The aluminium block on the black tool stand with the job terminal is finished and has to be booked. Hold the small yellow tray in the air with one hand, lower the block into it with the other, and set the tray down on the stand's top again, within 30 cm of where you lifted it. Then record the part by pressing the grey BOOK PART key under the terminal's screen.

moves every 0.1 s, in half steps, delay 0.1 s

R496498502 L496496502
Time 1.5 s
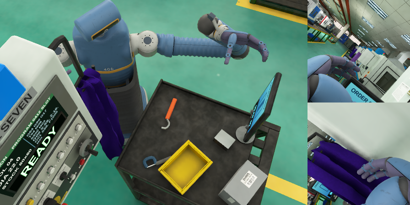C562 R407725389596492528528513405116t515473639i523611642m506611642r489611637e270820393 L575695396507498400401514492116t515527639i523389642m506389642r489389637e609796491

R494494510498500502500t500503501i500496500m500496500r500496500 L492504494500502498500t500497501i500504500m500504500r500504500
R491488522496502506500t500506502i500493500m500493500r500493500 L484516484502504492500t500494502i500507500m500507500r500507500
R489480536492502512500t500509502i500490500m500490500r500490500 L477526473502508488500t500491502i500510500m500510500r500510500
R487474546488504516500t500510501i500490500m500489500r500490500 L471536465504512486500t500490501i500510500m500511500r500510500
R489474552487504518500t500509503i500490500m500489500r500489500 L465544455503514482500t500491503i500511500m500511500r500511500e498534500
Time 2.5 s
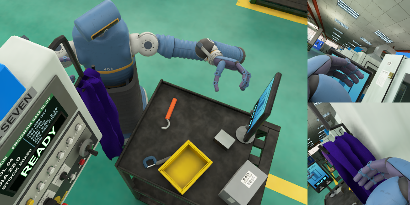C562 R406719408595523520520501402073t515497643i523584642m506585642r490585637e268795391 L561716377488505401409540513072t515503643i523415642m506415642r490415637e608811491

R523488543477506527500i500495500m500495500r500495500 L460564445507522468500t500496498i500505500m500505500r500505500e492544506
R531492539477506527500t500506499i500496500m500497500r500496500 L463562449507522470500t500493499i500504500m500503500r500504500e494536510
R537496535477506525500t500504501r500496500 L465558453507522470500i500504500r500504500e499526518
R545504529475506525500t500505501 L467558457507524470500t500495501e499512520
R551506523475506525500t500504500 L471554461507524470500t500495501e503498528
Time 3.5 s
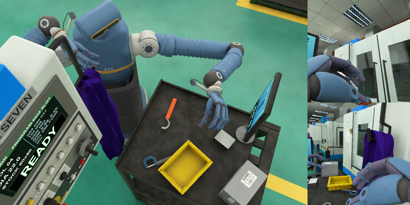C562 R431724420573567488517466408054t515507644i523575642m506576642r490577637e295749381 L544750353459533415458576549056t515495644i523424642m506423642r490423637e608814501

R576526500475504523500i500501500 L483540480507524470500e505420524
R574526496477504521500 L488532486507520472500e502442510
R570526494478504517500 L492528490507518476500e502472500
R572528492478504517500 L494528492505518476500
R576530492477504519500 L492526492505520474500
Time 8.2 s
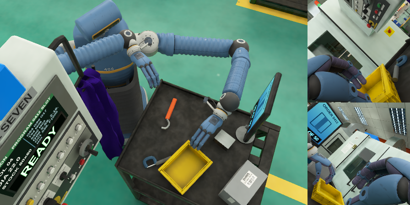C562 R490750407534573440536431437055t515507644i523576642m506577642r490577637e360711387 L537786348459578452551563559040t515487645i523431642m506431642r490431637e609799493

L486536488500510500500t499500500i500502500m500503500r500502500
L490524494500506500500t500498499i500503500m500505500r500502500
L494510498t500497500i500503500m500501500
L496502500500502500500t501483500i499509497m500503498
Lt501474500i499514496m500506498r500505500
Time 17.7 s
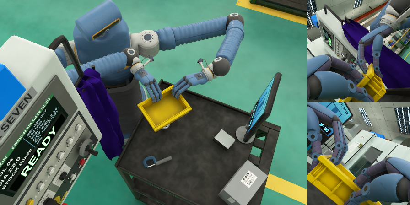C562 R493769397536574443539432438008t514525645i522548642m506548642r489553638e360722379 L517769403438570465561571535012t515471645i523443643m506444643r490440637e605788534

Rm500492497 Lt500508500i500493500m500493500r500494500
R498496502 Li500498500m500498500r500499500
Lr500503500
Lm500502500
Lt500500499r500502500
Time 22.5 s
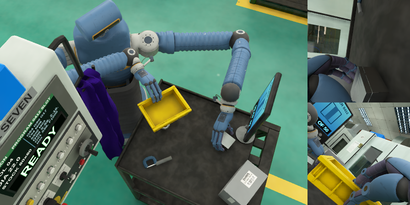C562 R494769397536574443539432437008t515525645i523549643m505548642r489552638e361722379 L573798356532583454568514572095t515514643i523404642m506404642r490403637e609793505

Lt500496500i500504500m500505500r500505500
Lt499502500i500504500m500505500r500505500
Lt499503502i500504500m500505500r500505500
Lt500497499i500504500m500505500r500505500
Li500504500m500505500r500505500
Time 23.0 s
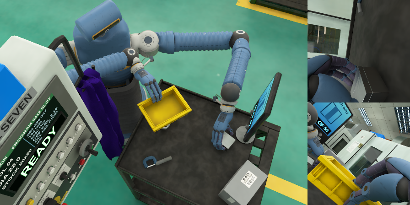C562 R494769397536574443539432437008t515525645i523549643m505548642r489552638e361722379 L573798356532583454568514572087t514512644i523410642m506411642r490411637e609793505

Lt500494498i500505500m500505500r500505500
Lt500496499i500505500m500505500r500505500
Lt500502500i500505500m500505500r500505500
Lt500503500i500505500m499500500r500499500
Li500505500m500499500r500499500
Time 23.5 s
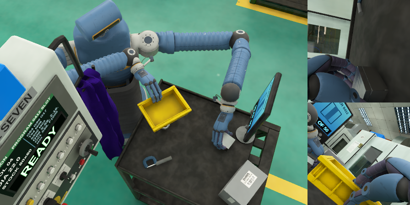C562 R494769397536574443539432437008t515525645i523549643m505548642r489552638e361722379 L573798356532583454568514572076t515509642i523417642m506418642r490417638e609793505

Li500505500
Li500501500
Lt500491503i500505499m500504499r500501500
Lt500480505i499510498m500507499r500503500
Lt501472505i499515497m500509498r500504499
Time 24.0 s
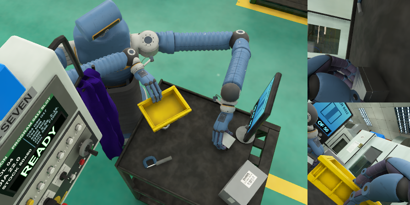C562 R494769397536574443539432437008t515525645i523549643m505548642r489552638e361722379 L573798356532583454568514572072t515507643i523421642m506419642r490416638e609793505

Lt500477504i499516497r500504499
Lt500480502i499518496m500509498r500504499
Lt499482502i499519496r500504500
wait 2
L494486504
L488472508
L480448513500502500500
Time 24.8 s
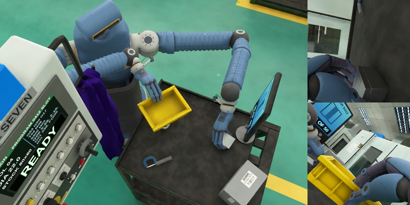C562 R494769397536574443539432437008t515525645i523549643m505548642r489552638e361722379 L573798356532583454568514572065t515501645i523421643m506420642r490419638e609793506

L472424517
L467406523500502500500e501496472
L463398525500502500500t498482502r500504500e501492464
Rt501525498i497486494m500494497 L463396525500502500500e501492462
L459400525502504500500
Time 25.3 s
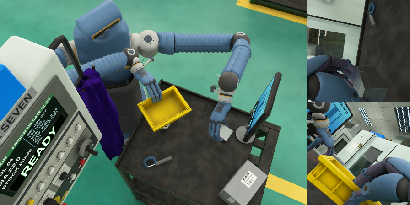C562 R493768397536574443539432437008t515525645i523549643m505548642r489552638e360721379 L567779360531583453569514571065t515501644i523421643m506420642r490419638e609792500

L455402527502504500500
L445408528500506500500
L433418530500506500500t500482502i499518496m499508498
L423428532502508502500
L413444534502510502500e493482454
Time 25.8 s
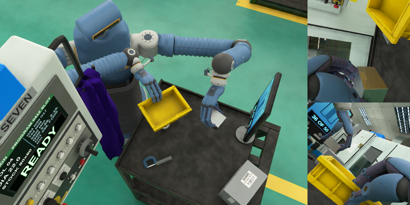C562 R494769397536574443539432437008t514525645i523549643m506548643r489552638e361722379 L553756367529583453572514568066t514502644i523421643m506420642r489419638e608789485

L407460533502514502500
L403474533502514502500
L401488531502514502500
L399498531502514502500
L401504531502516502500t500482503e491494466
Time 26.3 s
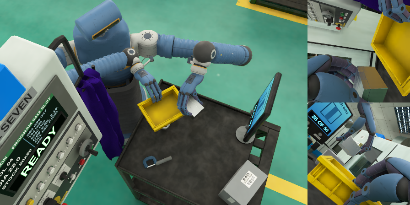C562 R493769397536574443539432437008t514525645i523549643m506548643r489552638e361722379 L529748375522584451579513560067t514503643i524421643m506420642r489420638e605785471

L409504527502514502500e491494468
L421502524500512502500
L442500518500510502500
L466500511
L482498506
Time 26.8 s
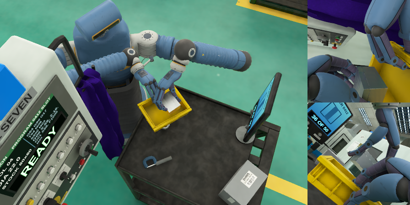C562 R493769397536574443539432437008t514525645i523549643m506548643r489552638e361722379 L507750381516585450585514550066t515502644i524421643m506420642r489420638e602783461

L492494504
hold
hold
L500504502500504502500
L504516502498508504500t500484502i498518496m500508498
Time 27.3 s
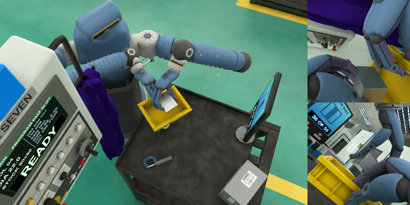C562 R494769397536574443539432437008t514525645i523549643m506548643r489552638e361722379 L505751382515585450586514549066t515502644i524421643m506420642r489420638e602783460

L506536504498510506500
L504552506498508506500
L500554504498506504500
L496546504
L494532504
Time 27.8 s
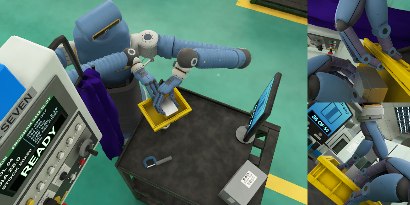C562 R494769397536574443539432437008t514525645i523549643m506548643r489552638e361722379 L506763382508585448588519543067t515503643i523421643m506420642r489420638e605790471

L494520502
L496514504e505502524
L496512504
hold
L498498502
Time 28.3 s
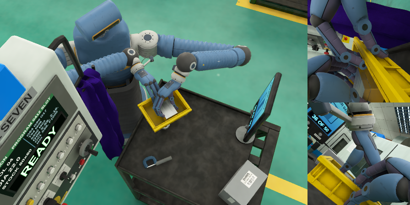C562 R494769397536574443539433437009t514525645i523549643m506547643r489552638e361722379 L506770382508585448588519543067t515503643i523422643m506420642r489420638e607791477

hold
hold
L496498502t500488503i498513498m500505499r501502500
Lt500496501i499504500m500502500r500501500
Lt500501501i501500500m500499500r500499500
Lt499501502i501499500
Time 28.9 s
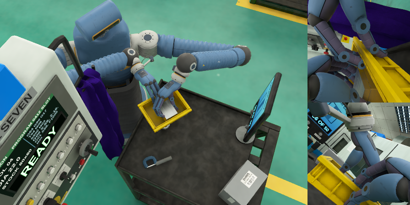C562 R494769397536574443539433437009t514524645i523549643m506547643r489552638e361722379 L506770382507585448588519543068t515503644i523421643m506420643r490420638e607792477

Lt500499501m500499500r500499500
Rt503526498i497487494 Lt500501498i500499500m500498500r500498500
Lt500506498i500496500m500496500r500496500
Lt500507498i499490499m500492500r500491500
Lt500516497i499482499m500486500r500486500
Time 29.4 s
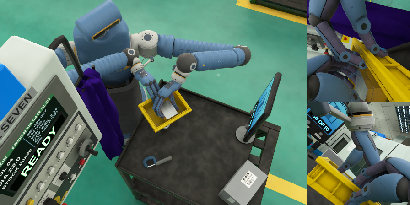C562 R493769397535574443539433437009t514524644i524548643m506547643r489553638e361722379 L506770382507585448588519543074t515507643i523419643m506417643r489417638e607792477

Li499480498m500488500r500487499
Lt500507499i500485498
Lt501500500i500494499
Lt500497501i500504501
Rt505527498m500495497r500493497 Lt500497500i500507501
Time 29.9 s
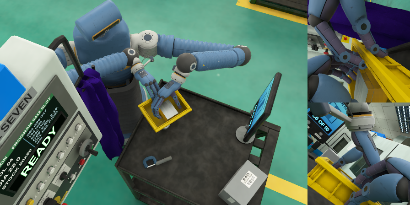C562 R494769397535574443539433437009t514523644i524548643m506547643r489553638e361722379 L506770382507585448588519543105t515520641i523396641m506403642r489402637e607792477

hold
Lt500498499
Lt500498499
Lt500498500
hold
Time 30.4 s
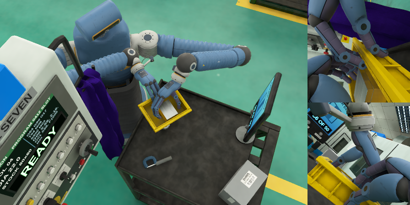C562 R494769397535574443539433437010t515523644i524548643m506547643r489552638e361722379 L506770382507585448588519543097t515515641i522402642m506403642r489402637e607792477

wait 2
L498488502t500499500i501502501m500501500r500502500
L498480502500500502500t500497502i501506500m500505499r500506500
L500466500500500504500t500493500i500509500m500508499r500509500
L502452500500500506500t500490500i500511500m500510500r500510500
L504436500500500510500t500490500i500511500m500511500r500511500
R498494504496498496500 L508426504500500516500t499493500i500511500m500511500r500511500
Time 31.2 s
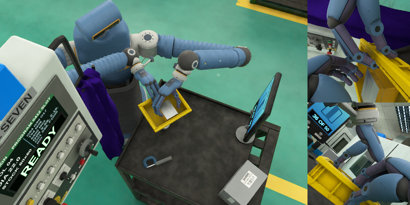C562 R494769397535574443539433437010t515523644i524548643m506547643r489552638e361722379 L507764382505585448588521543081t515507642i523412642m506411642r489411637e606791475

R498494506494496494500 L520434515503502522500t500494498i500510500m500511500r500511500
R500494508494496494500 L533450529503502526500t500493499i500510500m500511500r500511500
R502494510492496492500 L541468539501502528500t500494501i500511500m500511500r500511500e517504604
R502494512492494490500 L543484543501502528500t500493501i500511500m500511500r500510500
R500494510492492490500i496487494r501493496 L543492545503502528500t500491501i500505500m500505500r500504500
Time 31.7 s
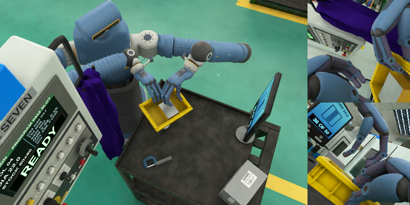C562 R495769398539572442539430440010t515523644i524548643m506547643r489552638e361723378 L513750386487585450582538543054t515499643i523429642m506429642r489429637e608790484

R500496508492492490500 L543496543503502528500t500489501i500503500m500503500r500503500
R498496506492494490500 L541498543503502528500t500489501m500501500
R498496506494496492500 L541500543503502528500t500498501i500503500m500502500
R498494506494498494500 L537506539503502528500t500491501i499507498m500504499
L531514531503502528500t500498500i499500500m500500501
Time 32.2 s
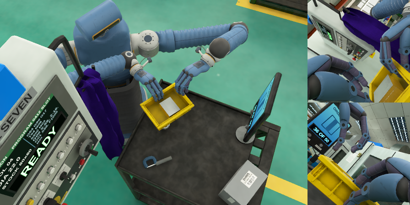C562 R496769399547566441538425446010t515523644i523549643m506547642r490551638e360724377 L524750398464580452571557542034t515485645i523436642m506436642r489435637e608786520

R498494502496500496500 L519530519505502528500i500498500m500499500
L506544508503502526500t500498500i500499500m500499500
L492552496502502518500t500499500i501499501m500499500
L484550490502502510500i500499500e500520510
L482540491500500504500e504526498
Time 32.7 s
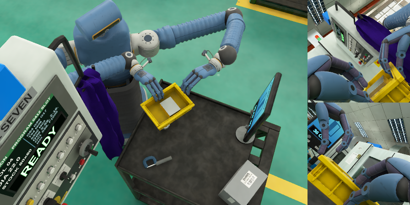C562 R496769399548565441537424447010t515523644i523549643m506547642r490551637e360725377 L527759402446571455556571543028t515481645i523438642m506436642r489435637e603784541

L484532492
L486522496500500500500
R496494504 L490516498
L494504498r500501500
hold
